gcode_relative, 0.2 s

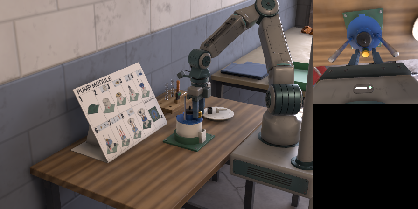R 365 96 129, 0 -1 -100, 0 -100 1, 38. Base. Camera -380 1515 808, 51 -77 -37, -83 -55 -1

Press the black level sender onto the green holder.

G4 P0
